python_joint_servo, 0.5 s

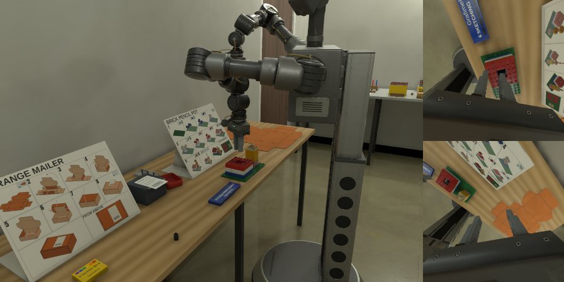R joints 137 35 -114 125 -71 33 138, 420 -238 399, 0 0 -100, 64 -77 0, 55. L joints 98 6 -114 131 -66 -8 76, 342 85 149, 0 0 -100, 71 -71 0, 23. Torso joints 762. Base. Camera 70 1379 633, 28 -91 -32, -96 -28 -3
right.servo_j([2.391, 0.608, -1.996, 2.189, -1.246, 0.575, 2.415])
right.gripper.move(0.055)
left.servo_j([1.718, 0.101, -1.996, 2.280, -1.160, -0.148, 1.333])
left.gripper.move(0.023)
torso.move(0.762)
base.move(0.000, 0.000, 0.000)

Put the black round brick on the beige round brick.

right.servo_j([2.390, 0.608, -1.996, 2.190, -1.245, 0.574, 2.416])
left.servo_j([1.703, 0.511, -2.074, 2.339, -1.170, -0.209, 1.000])
